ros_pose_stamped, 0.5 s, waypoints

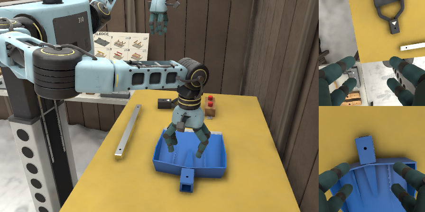R 552 -174 966, -1 0 -100, -100 3 1, 61, tips 19 -39 131, 19 38 131, -19 38 131, -19 -38 131. L 304 371 1175, 0 0 -100, 0 -100 0, 48, tips 19 33 131, 19 -31 131, -19 -31 131, -19 32 131. Base. Camera 659 -786 1409, -26 85 -45, 96 29 0
right_pose: {position: {x: 0.5522, y: -0.1740, z: 0.9662}, orientation: {x: 0.695, y: -0.719, z: -0.004, w: 0.002}}
right_gripper: {position: 0.0610}
right_thumb: {thumb_x: 0.0186, thumb_y: -0.0389, thumb_z: 0.1307}
right_index: {index_x: 0.0186, index_y: 0.0383, index_z: 0.1310}
right_middle: {middle_x: -0.0186, middle_y: 0.0383, middle_z: 0.1310}
right_ring: {ring_x: -0.0186, ring_y: -0.0383, ring_z: 0.1310}
left_pose: {position: {x: 0.3041, y: 0.3715, z: 1.1752}, orientation: {x: 1.000, y: 0.000, z: -0.001, w: 0.001}}
left_gripper: {position: 0.0480}
left_thumb: {thumb_x: 0.0186, thumb_y: 0.0327, thumb_z: 0.1309}
left_index: {index_x: 0.0186, index_y: -0.0315, index_z: 0.1307}
left_middle: {middle_x: -0.0186, middle_y: -0.0315, middle_z: 0.1307}
left_ring: {ring_x: -0.0186, ring_y: 0.0317, ring_z: 0.1307}
base: {forward: 0.0000, left: 0.0000, turn_left: 0.000}

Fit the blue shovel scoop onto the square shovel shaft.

right_pose: {position: {x: 0.5677, y: -0.1994, z: 0.9230}, orientation: {x: 0.750, y: -0.662, z: 0.001, w: 0.000}}
right_gripper: {position: 0.0617}
right_thumb: {thumb_x: 0.0186, thumb_y: -0.0393, thumb_z: 0.1307}
right_index: {index_x: 0.0186, index_y: 0.0391, index_z: 0.1310}
right_middle: {middle_x: -0.0186, middle_y: 0.0391, middle_z: 0.1310}
right_ring: {ring_x: -0.0186, ring_y: -0.0391, ring_z: 0.1310}
left_pose: {position: {x: 0.3040, y: 0.3712, z: 1.1752}, orientation: {x: 1.000, y: 0.000, z: 0.000, w: 0.000}}
left_gripper: {position: 0.0495}
left_thumb: {thumb_x: 0.0186, thumb_y: 0.0329, thumb_z: 0.1306}
left_index: {index_x: 0.0186, index_y: -0.0327, index_z: 0.1307}
left_middle: {middle_x: -0.0186, middle_y: -0.0327, middle_z: 0.1308}
left_ring: {ring_x: -0.0186, ring_y: 0.0327, ring_z: 0.1307}
base: {forward: 0.0000, left: 0.0001, turn_left: 0.000}
